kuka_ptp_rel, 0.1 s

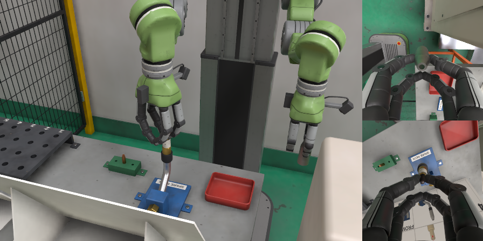R joints -17 14 65 33 121 146 70, 569 -47 188, 0 -1 -100, 36 93 -1, 3, tips 19 -9 146, 18 10 146, -18 6 145, -18 -4 146. L joints 8 -33 78 68 118 150 -69, 429 246 127, 0 0 -100, 100 0 0, 19, tips 18 16 145, 18 -19 145, -18 -4 145, -18 5 145. Torso joints 817. Base. Camera 1146 204 627, -80 -28 -54, -33 95 -1

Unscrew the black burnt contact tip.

R: PTP_REL {A1 -0.43, A2 0.05, A3 1.37, A4 -2.22, A5 1.28, A6 -1.68, A7 -10.83}
R: GRIP(0.0)
L: GRIP(4.0)
